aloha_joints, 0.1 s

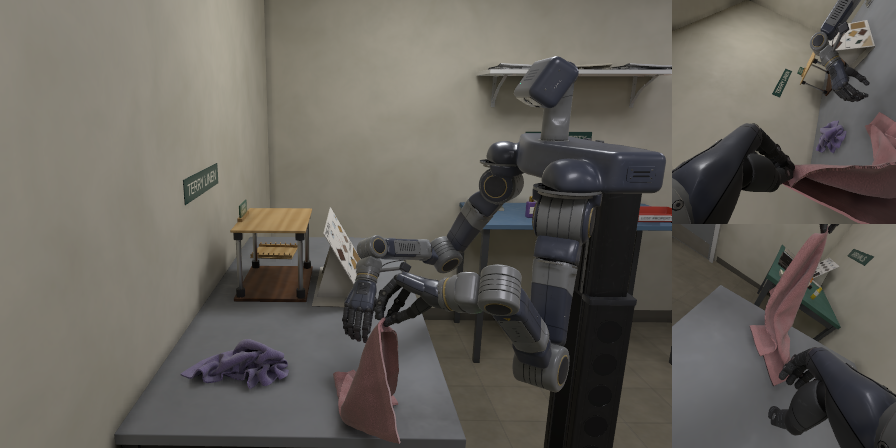R joints 35 36 -66 86 59 -70 -43, 470 -29 892, 2 5 -100, 28 96 5, 41, tips 15 20 124, 21 75 125, 4 75 125, -12 75 122, -28 78 109. L joints 57 21 -9 112 76 -97 -77, 443 312 1092, 66 -12 -75, -39 79 -47, 0, tips 14 -42 125, 21 -48 125, 4 -54 127, -13 -47 121, -27 -49 109. Torso joints 650. Base. Camera 532 1223 1508, 1 -97 -24, -100 -1 0
[0.996, 0.367, -0.152, 1.950, 1.332, -1.695, -1.346, 0.00, 0.014, -0.042, 0.125, 0.021, -0.048, 0.125, 0.004, -0.054, 0.127, -0.013, -0.047, 0.121, -0.027, -0.049, 0.109, 0.605, 0.628, -1.150, 1.498, 1.038, -1.223, -0.754, 0.42, 0.015, 0.020, 0.124, 0.021, 0.075, 0.125, 0.004, 0.075, 0.125, -0.012, 0.075, 0.122, -0.028, 0.078, 0.109, 0.650, 0.000, 0.000, 0.000]

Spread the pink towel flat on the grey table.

[0.996, 0.368, -0.152, 1.950, 1.332, -1.695, -1.347, 0.00, 0.017, -0.062, 0.117, 0.020, -0.038, 0.121, 0.004, -0.045, 0.123, -0.013, -0.047, 0.121, -0.027, -0.049, 0.109, 0.451, 0.724, -1.116, 1.274, 1.192, -1.206, -0.978, 0.39, 0.015, 0.019, 0.124, 0.021, 0.074, 0.125, 0.004, 0.074, 0.125, -0.012, 0.075, 0.122, -0.028, 0.077, 0.109, 0.650, 0.000, 0.000, 0.000]
